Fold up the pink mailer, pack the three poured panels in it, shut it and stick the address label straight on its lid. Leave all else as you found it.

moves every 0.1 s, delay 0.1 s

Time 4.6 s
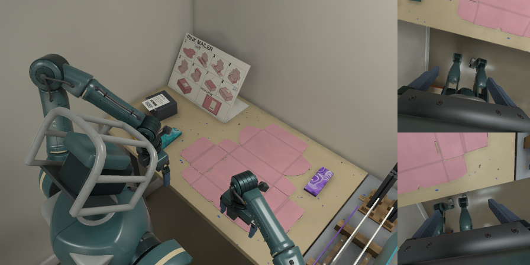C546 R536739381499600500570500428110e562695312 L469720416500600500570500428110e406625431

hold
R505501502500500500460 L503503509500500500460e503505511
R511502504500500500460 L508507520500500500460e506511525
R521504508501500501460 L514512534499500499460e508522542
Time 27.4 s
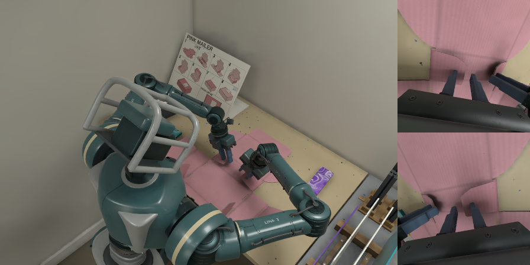C546 R552766451475593528563537432030e583699365 L538765466526593473563463432030e453694504

Re500497501
R502494499 L499494501e499494500
R503485497500500499512 L497485503500500501512e497487500
R506477493497500497500 L494477506503500503500
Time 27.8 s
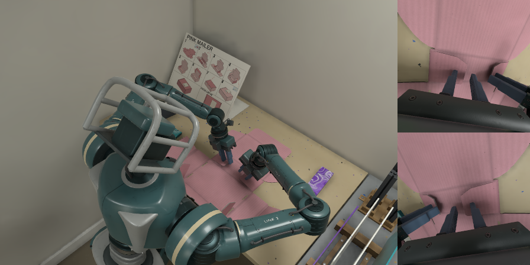C546 R553764450475593528563537432035e583697364 L537763466525593473563463432034e453692504

R509476490492500495495 L491476510506500507496
R516483486485499496500 L487483517505501515500
R520493483478497500500 L484493521501503522500
R519502486475496507500 L486502519494504525500
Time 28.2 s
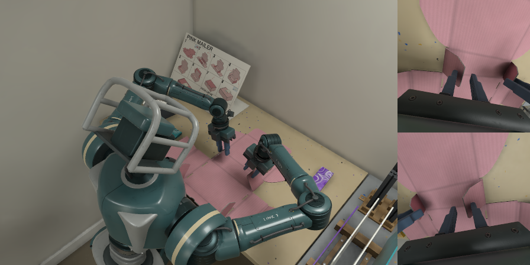C546 R559756444479597507566519427030e582691368 L532755473505598479567481428030e456686502

R514507491475496514500 L490508515487503526500
R512509493476497517500 L492510513485503525500
R512508493478497516492 L493509512485503524492
R508509492482497513500 L492509509487503520500
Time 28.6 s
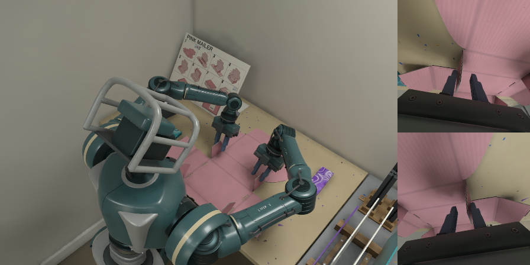C546 R565759440457586471567509426022e575698384 L528759479468586460568491427025e472695495

R504511492485498511500 L492511505490502516500
R500510493491499506500 L493510501494501510500
R498507496497499502500 L495507498
R498503498
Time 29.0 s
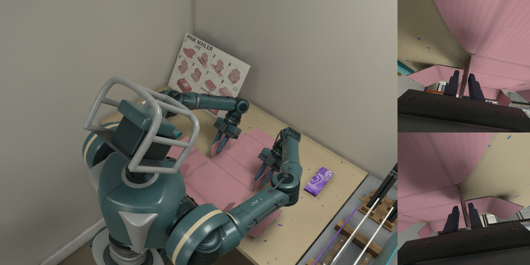C546 R566763437449575459568506427022e570704391 L526762480454575452568494427022e479703490

hold
hold
hold
R500500500500500500478 L500500500500500500478
hold
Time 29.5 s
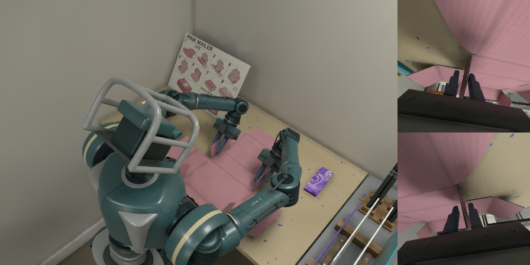C546 R565763437449576459568506427022e570704391 L525763480455575452568495427022e478702490

hold
R501500500
L500501501
hold
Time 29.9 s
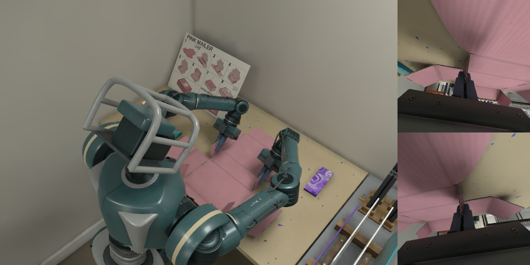C546 R565763438449575459568506427003e570704392 L526762480455575452568494427003e479702490

L499501502501500500500
R502500500501501497500 L499500502503500498500
R502499500503501494500 L500499502505500496500e491489507
R503497501508501490500 L501498503510500491500
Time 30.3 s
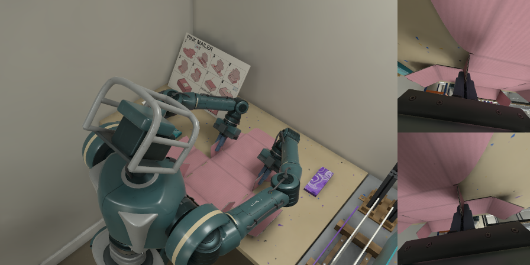C546 R565763438451577460568506427002e572703390 L526762480457577453568494427002e477700492

R505496502513500485500 L502496504515500486500
R506495502517500481500 L503496505519500481500e469470518
R506495502520501478500e517473464 L504495505521501479500
R505496502521501477500 L503496505522501477500
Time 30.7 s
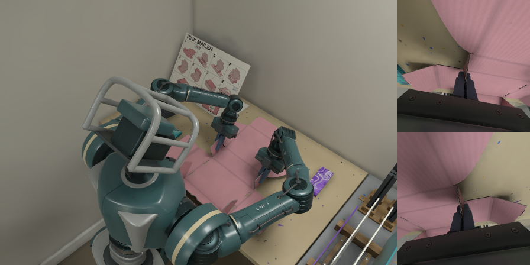C546 R566761439467591475569505428003e578696380 L527760481473591469567495426002e468692498

R505497502521500477500 L502497504523500477500
R504498501521500477500 L502498503523500477500
R504499501521500477500 L503499503523500477500
R504500501519500479500 L502500502521500479500
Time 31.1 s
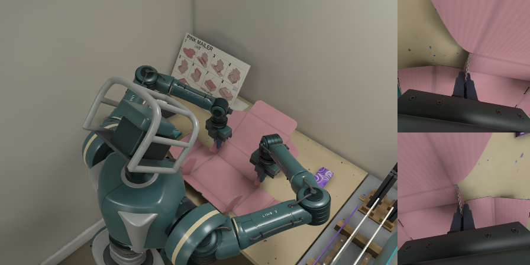C546 R567760440505599510571504429002e583686363 L528759482510599504565496424002e452681502

R503500501517500482500 L501500502518500481500
R502501501513500486500 L501501501513501486500e493495501
R501501500508501491500 L501501501509500491500
L501501500505500495500
